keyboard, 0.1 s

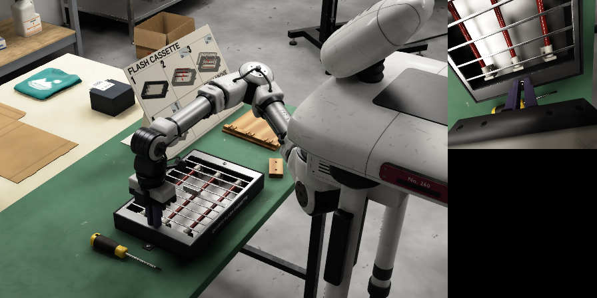R -167 957 1154, 0 100 0, 79 0 -61, 9. Base. Camera 1020, 0 54 84, 100 0 0

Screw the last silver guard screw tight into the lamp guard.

> z15
